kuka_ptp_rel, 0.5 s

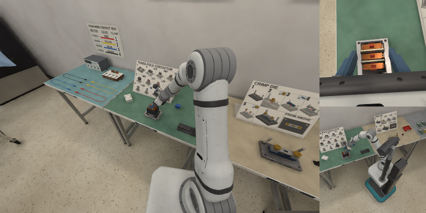R joints -20 29 112 67 31 70, 565 297 115, 19 58 -79, 95 -30 1, 63. Torso joints 504. Base. Head 9 46. Camera 3 161 687, 69 10 -72, 15 -99 0

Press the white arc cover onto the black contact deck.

PTP_REL {A1 -9.10, A2 3.31, A3 -3.78, A4 40.08, A5 -12.82, A6 -25.10}
GRIP(74.1)
